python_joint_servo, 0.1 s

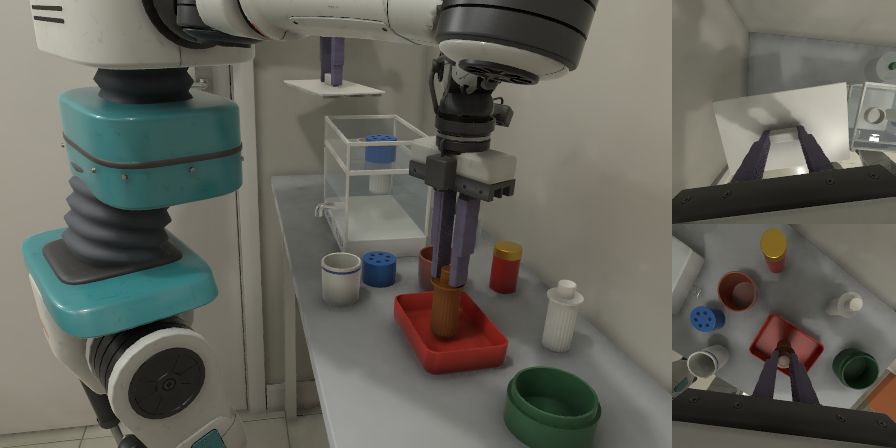R joints 83 87 -100 133 -102 78 -131, 297 -344 102, 0 0 -100, -1 -100 0, 20. L joints 112 37 -110 73 -71 90 -160, 555 263 271, 0 0 -100, -23 -97 0, 49. Torso joints 390. Base. Camera -216 -767 420, 57 74 -37, 80 -60 2
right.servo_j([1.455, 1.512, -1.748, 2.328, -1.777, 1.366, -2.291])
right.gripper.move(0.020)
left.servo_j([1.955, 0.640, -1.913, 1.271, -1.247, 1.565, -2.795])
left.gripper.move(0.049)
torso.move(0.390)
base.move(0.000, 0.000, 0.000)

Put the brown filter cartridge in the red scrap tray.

right.servo_j([1.440, 1.506, -1.756, 2.322, -1.794, 1.349, -2.287])
right.gripper.move(0.050)
left.servo_j([1.956, 0.640, -1.913, 1.272, -1.247, 1.565, -2.794])
left.gripper.move(0.039)
